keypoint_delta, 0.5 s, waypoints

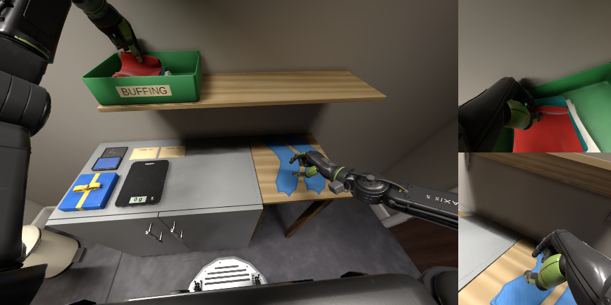R 247 471 345, -46 83 32, -17 -43 89, 17, tips 15 25 124, 15 69 125, 6 43 74, -10 40 66, -21 39 60. L -288 164 560, 25 97 -1, 26 -7 -96, 0, tips 14 -38 125, 17 -53 126, 6 -45 63, -10 -43 56, -22 -42 51. Base. Camera 1381, 0 75 67, 100 0 0

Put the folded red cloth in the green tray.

R500500500500502496499498504t500500500i500500500m500500500r500500499l501500500 L503499494489504518485498533t501508499i498489500m500501508r500502508l501502507 B500500500
